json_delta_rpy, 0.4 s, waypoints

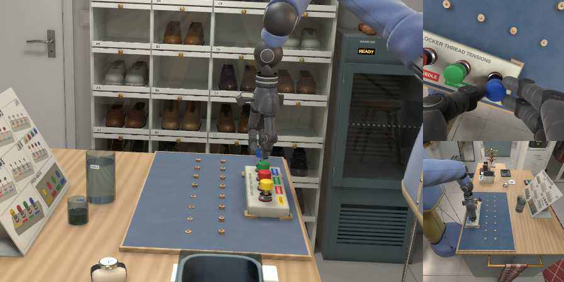R 529 -249 109, -1 0 -100, 33 -94 0, 21, tips 0 -22 176, 15 22 177, -15 22 178. Camera 563 1376 610, 6 -96 -29, -100 -8 4

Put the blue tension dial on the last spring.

{"arm": {"position": {"x": 0.2, "y": 0.2, "z": -6.8}, "rotation": {"roll": 0.1, "pitch": -0.1, "yaw": 0.0}, "grip": 0.04, "thumb": {"thumb_x": 0.0, "thumb_y": 17.8, "thumb_z": -7.0}, "index": {"index_x": 0.0, "index_y": -14.0, "index_z": -5.0}, "middle": {"middle_x": 0.0, "middle_y": -15.0, "middle_z": -5.0}}}
